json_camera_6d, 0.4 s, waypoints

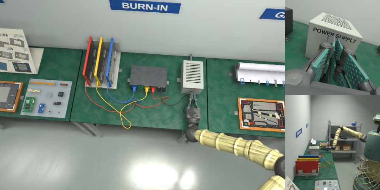R 293 8 1313, 7 -89 45, 100 7 -3, 5. Base. Camera 1306, 0 -34 -94
{"arm": {"position": [0.293, 0.008, 1.313], "rotation": [0.005, -0.451, -0.892, 0.997, 0.069, -0.029], "gripper": 0.005}, "base": [0.000, 0.000, 0.000]}

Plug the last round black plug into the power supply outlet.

{"arm": {"position": [0.294, -0.001, 1.316], "rotation": [0.004, -0.428, -0.904, 0.997, 0.070, -0.028], "gripper": 0.000}, "base": [0.000, 0.000, 0.000]}
